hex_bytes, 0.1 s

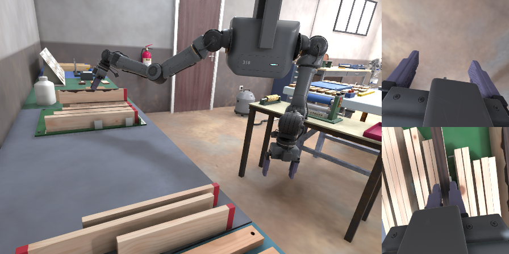R -572 305 1372, -42 88 -22, -47 0 88, 17. L 380 463 770, 0 100 0, -100 0 7, 94. Base. Camera 489, 3 35 93, 100 -7 0

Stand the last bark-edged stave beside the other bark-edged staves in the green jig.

800800800800800800FEB8008008008008008000006C973F7FD
